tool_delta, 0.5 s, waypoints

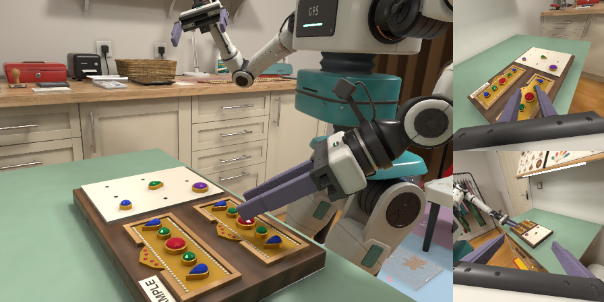R -79 -28 993, 0 39 -92, -95 30 12, 128. L 43 227 472, -80 56 21, 25 0 97, 38. Base. Camera 300, 1 29 96, 100 -3 0

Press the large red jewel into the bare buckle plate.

R500500500 L516525403500500499544 B500500500
